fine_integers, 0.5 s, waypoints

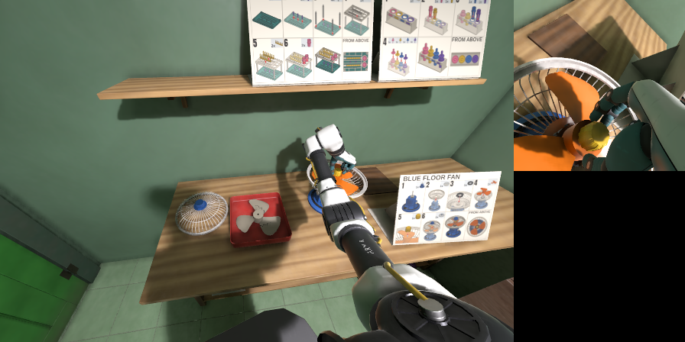R 492 -598 210, 0 0 -100, -16 -99 0, 39, tips 12 20 124, 25 73 125, 7 74 126, -10 42 58, -22 41 53. Base. Camera 71 -37 704, 72 -29 -63, -37 -93 0
49205,-59775,20977,31282,-2584,-73,3869,1218,1990,12396,2494,7269,12538,724,7449,12586,-978,4207,5753,-2197,4078,5273,0,0,0

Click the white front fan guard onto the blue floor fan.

49373,-59833,23426,31297,-2583,-83,4783,1482,1507,12414,2373,7798,12539,600,7902,12485,-976,4110,6270,-2170,3988,5814,17,5,0
